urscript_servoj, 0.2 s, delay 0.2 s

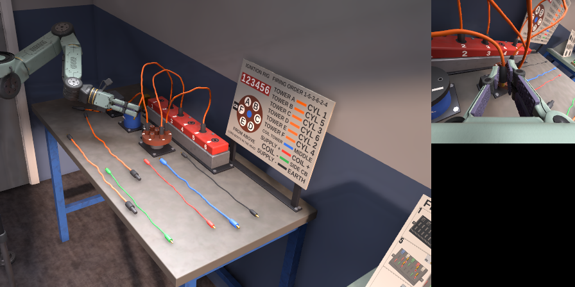R joints -35 108 94 144 -19 -69 55, 653 -303 139, 79 -54 -28, -43 -83 36, 14. Torso joints 602. Base. Camera 76 -1790 909, 47 73 -50, 86 -51 7
servoj([-0.6149, 1.8937, 1.6490, 2.5172, -0.3294, -1.2110, 0.9609])
rq_move(224)
set_torso([0.602])
set_base([0.000, 0.000, 0.0000])

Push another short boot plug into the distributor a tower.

servoj([-0.5714, 1.8574, 1.8881, 2.4366, 0.1914, -1.1743, 1.0693])
rq_move(255)
